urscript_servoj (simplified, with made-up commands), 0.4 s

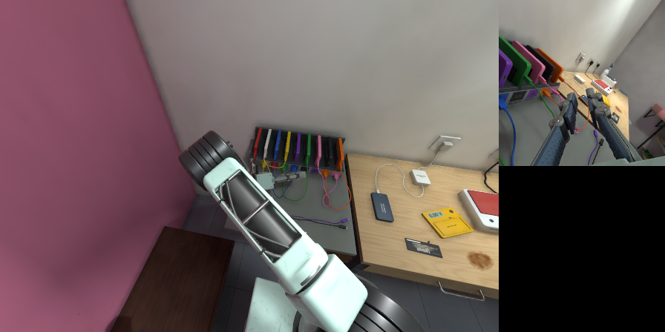R joints -57 74 -18 92 -60 78 110, 515 84 165, 47 -88 -6, -56 -35 75, 19. Torso joints 413. Base. Camera -5 154 786, 63 16 -76, 24 -97 0
servoj([-1.0019, 1.2904, -0.3160, 1.6036, -1.0557, 1.3563, 1.9162])
rq_move(219)
set_torso([0.413])
set_base([0.000, 0.000, 0.0000])

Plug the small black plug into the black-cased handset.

servoj([-0.9484, 1.2207, -0.3379, 1.7170, -0.9534, 1.2534, 2.1454])
